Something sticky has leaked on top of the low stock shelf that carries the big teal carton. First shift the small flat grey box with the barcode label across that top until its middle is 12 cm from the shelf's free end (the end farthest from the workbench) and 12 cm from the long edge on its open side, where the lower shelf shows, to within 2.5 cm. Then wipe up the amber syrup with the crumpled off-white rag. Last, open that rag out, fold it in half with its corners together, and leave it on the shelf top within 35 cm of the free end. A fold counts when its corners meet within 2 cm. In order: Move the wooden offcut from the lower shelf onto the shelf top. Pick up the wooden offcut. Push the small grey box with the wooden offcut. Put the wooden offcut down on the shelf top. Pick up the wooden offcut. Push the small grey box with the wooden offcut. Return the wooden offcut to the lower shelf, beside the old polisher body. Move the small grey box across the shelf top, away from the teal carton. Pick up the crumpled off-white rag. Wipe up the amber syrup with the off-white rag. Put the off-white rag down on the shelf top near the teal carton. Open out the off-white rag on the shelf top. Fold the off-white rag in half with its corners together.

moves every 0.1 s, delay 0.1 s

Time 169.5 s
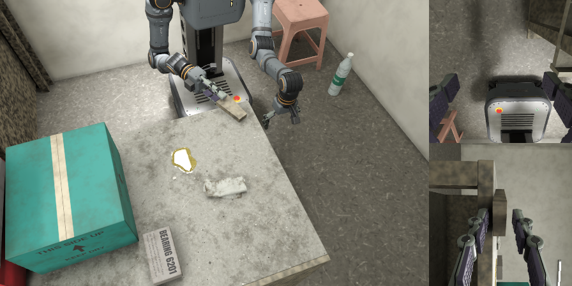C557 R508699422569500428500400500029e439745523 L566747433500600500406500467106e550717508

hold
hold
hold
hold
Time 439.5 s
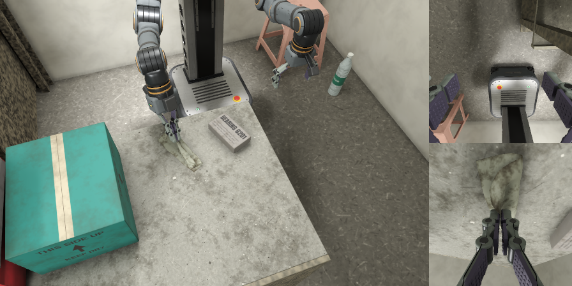C557 R473688377516591463580510559001e446662474 L566690433500600500406500467106e550660508

R494499496494519509500
R494499497495519509500
R495500497496517509500
R496499498497514507500
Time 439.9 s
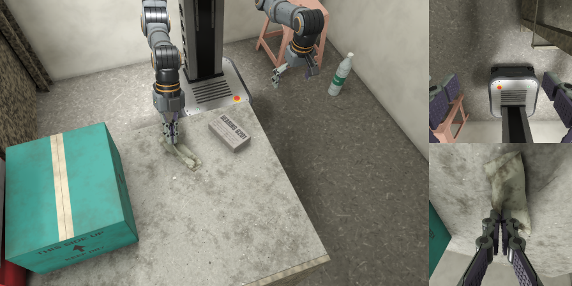C557 R471688375497589455590522539001e452664476 L566690433500600500406500467106e550660508

R498499499498509505500
hold
R500499501
hold
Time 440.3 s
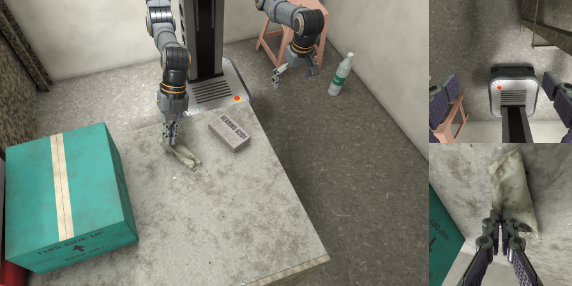C557 R470689375487588454592528529001e456664476 L566690433500600500406500467106e550660508

hold
hold
hold
hold
